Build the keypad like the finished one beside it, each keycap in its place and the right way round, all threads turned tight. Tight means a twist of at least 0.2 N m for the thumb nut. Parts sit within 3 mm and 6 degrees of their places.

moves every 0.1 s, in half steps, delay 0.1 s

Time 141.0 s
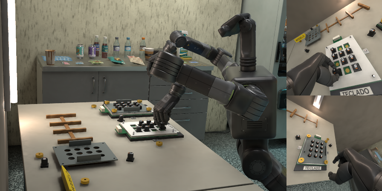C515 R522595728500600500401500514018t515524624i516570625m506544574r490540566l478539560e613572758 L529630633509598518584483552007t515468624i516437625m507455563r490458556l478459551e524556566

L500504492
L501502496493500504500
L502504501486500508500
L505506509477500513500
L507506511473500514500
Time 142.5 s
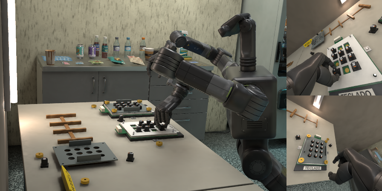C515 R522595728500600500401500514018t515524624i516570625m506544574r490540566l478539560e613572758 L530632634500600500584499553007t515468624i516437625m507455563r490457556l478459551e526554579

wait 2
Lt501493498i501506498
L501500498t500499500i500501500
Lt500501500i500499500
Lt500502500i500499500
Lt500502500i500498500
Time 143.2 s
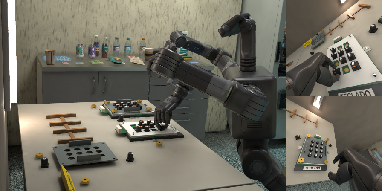C515 R522595728500600500401500514018t515524624i516570625m506544574r490540566l478539560e613572758 L530632634500600501585499553010t515470624i516435625m507455563r490457556l478459551e526555580

L501492498t500503500i500498500
L501466498t500506500i500495500m500501504r500501504l500500502
L500440494m500501506l500501503e514462484
L490448470t500504500m499500506r500502507l501502506
L475476440m499500506
L460496405m500501505r500500503l500500503
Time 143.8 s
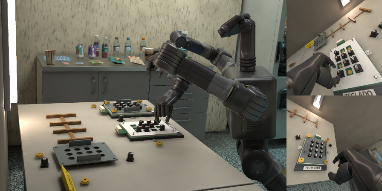C515 R522596728500600500401500514018t515524624i516570625m506544574r490540566l478539560e613572758 L529624631500600500585499553018t515476624i516430625m506456569r490459562l479460556e527549571

L449498383m500501504r500500502l500500502
L444498372m500500502r500500502l500500502e518502362
L445496374m500500501
L445496374r500500502
L445496374
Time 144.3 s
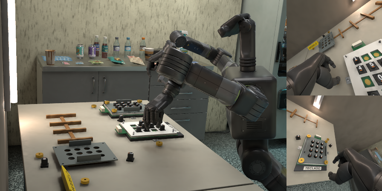C515 R522595728500600500401500514018t515524624i516570625m506544574r490540566l478539560e613572758 L515623602501600501585499553018t515476624i516430625m506457574r490459565l478461559e532552537

L444498372499500502500e562526371
L445498374e568530386
L445502374l500500501e573536395
L449508383e569540411
L464528414
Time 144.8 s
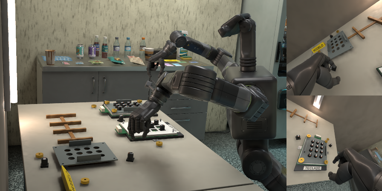C515 R522595728500600500401500514018t515524624i516570625m506544574r490540566l478539560e613572758 L501624571500600501585499553018t515476624i516430625m506457574r490459566l478461560e549560508

L481542453
L493536483
hold
hold
hold
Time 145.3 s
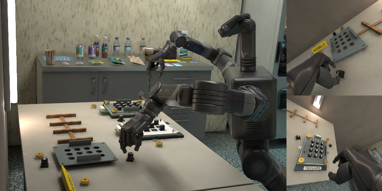C515 R522595728500600500401500514018t515524624i516570625m506544574r490540566l478539560e613572758 L497630562500600500585500553018t515476624i516430625m506457574r490459566l478461560e551565505

hold
hold
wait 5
L502510499t500495500i499505500
L502522499t500493500i500508500
L502528499t500496499i500505499r500500499l501500499
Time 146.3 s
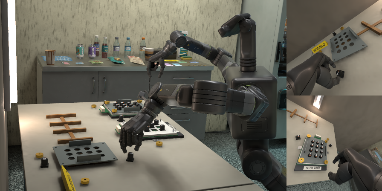C515 R522595728500600500401500514018t515524624i516570625m506544574r490540566l478539560e613572758 L497632562500600500585500553015t515474624i515432626m506457574r490459566l478461560e551565505

L500524500500502500500t500499500i500502500r500501500l501500500
L500514500t500497500i500503500
Lt500498501
Lt500497500
L502494499t500497499i500504499
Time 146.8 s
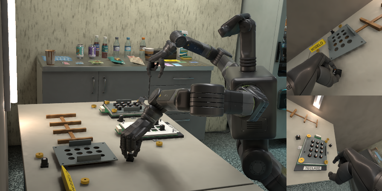C515 R522595728500600500401500514018t515524624i516570625m506544574r490540566l478539560e613572758 L497636562500600500585500553009t515470625i515437626m506457574r490460566l479461560e550567505

L502476499t501492497i501509497m500500498r500500497l500500498
L500454500t501487496i502514495m500500497
L499442498m500500497r500500497l500500497e512476499
L501446498t501487496i502513496m500500497r500500497
L502464499m500500497r500500497l501500498
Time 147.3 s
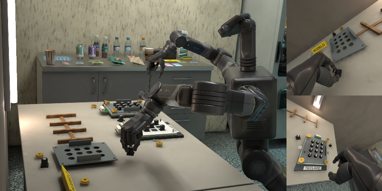C515 R522595728500600500401500514018t515524624i516570625m506544574r490540566l478539560e613572758 L497627562500600500585500553007t515469624i515439625m507457571r490460563l479461557e552563504

Lm500500497r500500497l501499498
hold
Lm500500497r500500497l500500498
hold
L504492505499514498500m500500497r500499497l500500498
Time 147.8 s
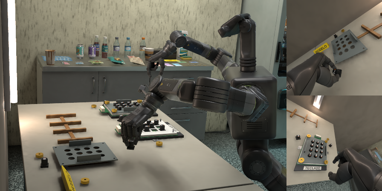C515 R522595728500600500401500514018t515524624i516570625m506544574r490540566l478539560e613572758 L497625562500600500585500553007t515469624i515438625m507456566r490460559l479460554e552562504

L507478519499538496500
L517474545501568496500m500499498l500499498
L528482579500594494500e514498490
L539494605500612492500m500499498r499499499l500499499e499496502
L540498618500618492500e483490515
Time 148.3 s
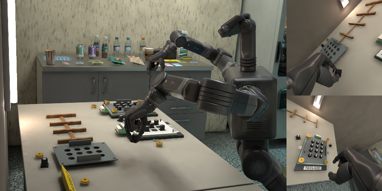C515 R522595728500600500401500514018t515524624i516570625m506544574r490540566l478539560e613572758 L502621576505600498600495493007t515469624i515438625m507455563r490459557l478459551e555562503

L540500616501618489500
L540498616499618490500r500498499
L539498614498620492500
L539498612496618495500e432496570
L540500609495618495500e425498589
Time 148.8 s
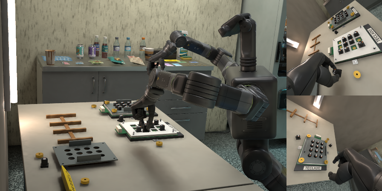C515 R522595728500600500401500514018t515524624i516570625m506544574r490540566l478539560e613572758 L512621604505599488547487412007t515469624i515438625m507455562r490457556l478459551e543561514

L540500609493618498500
L540500601493618498500
L537504589493618496500
L529516569495594497500e449530603
L521538546498550499500e470526571
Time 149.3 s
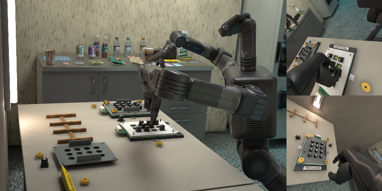C515 R522596728500600500401500514018t515524624i516570625m506544574r490540566l478539560e613572758 L520622628493598482455481413007t515469624i515438625m507455562r490457556l478459551e525566542

L513544525e485520535
Le494512514
L502506499502500501500
hold
hold
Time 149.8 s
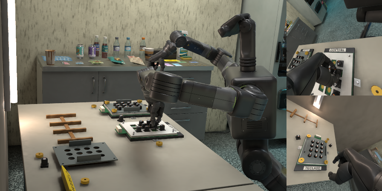C515 R522595728500600500401500514018t515524624i516570625m506544574r490540566l478539560e613572758 L521628632491598483448481417007t515469624i515438625m507455562r490457556l478459551e523568546

hold
hold
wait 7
L501496496
hold
hold
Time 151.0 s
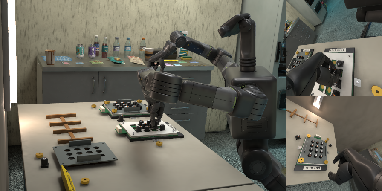C515 R522595728500600500401500514018t515524624i516570625m506544574r490540566l478539560e613572758 L521628631491598483449481416007t515469624i515438625m507455562r490457556l478459551e523568545

hold
L501506498498500501500
L501512496
L504510499
L503502503502500499500
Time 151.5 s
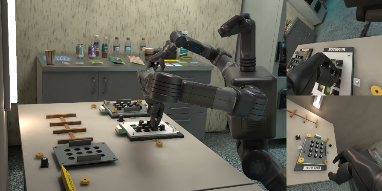C515 R522595728500600500401500514018t515524624i516570625m506544574r490540566l478539560e613572758 L521630631492598482449480417007t515469624i515438625m507455562r490457556l478459551e523569546

L502502501507500496500
L500504494515500494500
L496506485524500489500
L495504483528500488500
L497502488520500490500
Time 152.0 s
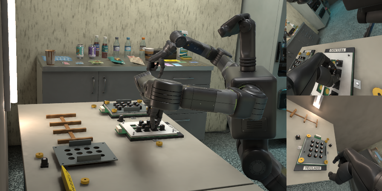C515 R522595728500600500401500514018t515524624i516570625m506544574r490540566l478539560e613572758 L521631631498600496448496415007t515469624i515438625m507455562r490457556l478459551e524576539

hold
hold
R471512502500512500500 L501500498t500491498i502511497
R437526503500526500500 L501502498t500497499i501504499e499494504
R398542505500540500500 Lt500501500i500499500
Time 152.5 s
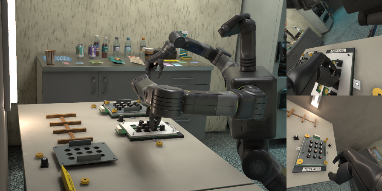C515 R516598728500600499402500521018t515524624i516570625m506544574r490540566l478539560e608569757 L521632630500600499448499415008t515469624i516438625m507455562r490457556l478459551e525578537

R377550507500550500500 Li499498500
R366556510502554499500e371452452 Lt500502500
R363554508502556501500 L501492498t500502500i500498500
R366554510503556503500 L503464497t500505500i500494500m500500502r500501501l500501501
R370556509501554504500 L503438495500498500500r500501502l500501504
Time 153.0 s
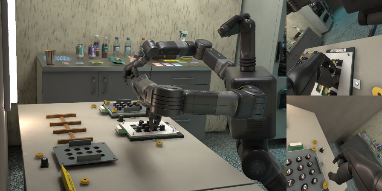C515 R484612731501600499421501562018t515524624i516570625m506544574r490540566l478539560e577560745 L521630630500600499448499415013t515472624i515434626m507455563r490457556l478459551e525577537

R380554510501552502500 L498434486500486500500t500504501m500502507r500502506l500501503
R388552508502552501500 L495450472500474500500m500502508r500501504l501501506e521466463
R416554504502538501500 L484462442500456500500m499501507
R450560499503520503500 L476464405500438500500m500500502r500502503l501501504
R480548501 L469462378500424500500m500500502r500502503
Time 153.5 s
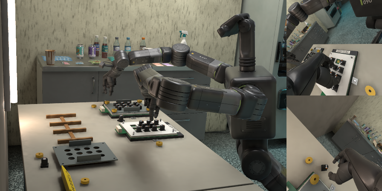C515 R460627733501600500447501585018t515524624i516570625m506544574r490540566l478539560e552568725 L517618620500600499474499403018t514476625i515429626m506457572r490460562l479461558e533569524

R496522499e489516491 L467460372502422499500m500500502r500501503e597486384
Re496500495 L466460375500422500500e597490401
L464460375500422500500m500499502r500499501e596498418
L464462375498420501500r500499501
L463462373498418501500r500499501
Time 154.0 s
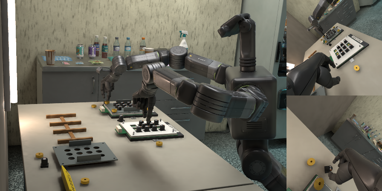C515 R459630733500600500448500585018t515524624i516570625m506544574r490540566l478539560e550570723 L508608588500600500541500409019t514476625i515429626m507457574r490460565l479461559e557568499

L464462375498418501500
L464460375500418500500r500500501
L464460375498418501500
L464460375498416499500
L470466392498426499500
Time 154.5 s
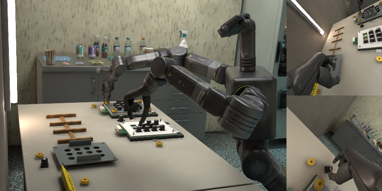C515 R459630733500600500448499585018t515524624i516570625m506544574r490540566l478539560e550570723 L499599556500600501591500458019t514476625i515429626m507456574r490460566l479461559e573574491

L476472413498442501500
L486482448498464501500
L494490479
L499496498
hold
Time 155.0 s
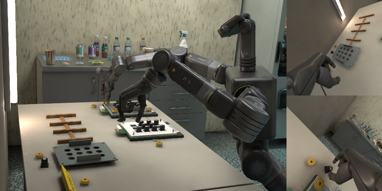C515 R459630733500600501448499585018t515524624i516570625m506544574r490540566l478539560e550570723 L496596544500600501599500486019t514476625i515429626m507456574r490460566l479461559e575575490

hold
hold
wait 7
R503498503 L503496503e501492502
hold
R503498503
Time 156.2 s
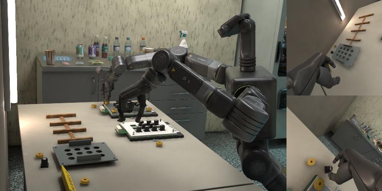C515 R459630733500600501448499585018t515524624i516570625m506544574r490540566l478539560e550570723 L496596544500600500599500485019t514476625i515429626m507456574r490460566l479461559e575574490

hold
hold
R502510501t500502500i499497500
R502522501498500501500t500508500i500492500
R502528501t500502500i500498500
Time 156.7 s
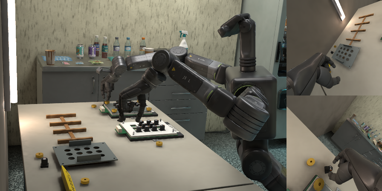C515 R459632733500600500448500585014t515526624i515568626m506544574r490540566l478539560e550571724 L496596544500600500599500485019t514476625i515429626m507456574r490460566l479461559e575574490

R502524501t501507499i501493498m500500498r500501498l501501498
Rt500502500i500496500m500500501r500501500l501500500
R502504499m500500501
Ri500501500m500500501r500500501
R502496499t501506499i501495498m500500498r500500498l500500498
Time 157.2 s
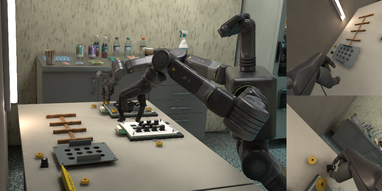C515 R459636733500600500448500585009t515529624i516563626m506544575r490541566l479539560e550572724 L496596544500600500599500485019t514476625i515429626m507456574r490460566l479461559e575574490

R502476501t501511496i501490496m500500497r500500497
R502452501t501512496i501489496m500500497l501500497
R502440501t501512496i502488496m500500497r500500497l501501497
R502446501t501512497m500500497r500500497
R502466501m500500497l500500498
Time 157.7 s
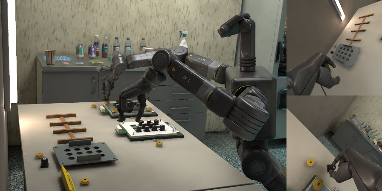C515 R459626733500600500448500585007t515531623i516562624m506544570r490540562l479540555e551568724 L496596544500600500599500485019t514476625i515429626m507456574r490460566l479461559e575574490

Rm500500497r500500497l500500498
hold
Rm500500497r500501497l500501498
R502496501
Rm500500497r500501498l500501498
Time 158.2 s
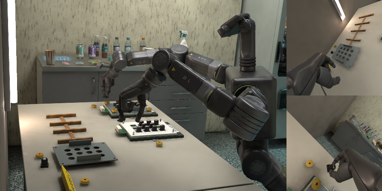C515 R459625733500600500448500585007t515532624i516562624m506544566r490541558l479540553e551568724 L496596544500600500599500485019t514476625i515429626m507456574r490460566l479461559e575574490

hold
hold
R502496501m500501498r499501499l500501499
hold
hold
hold
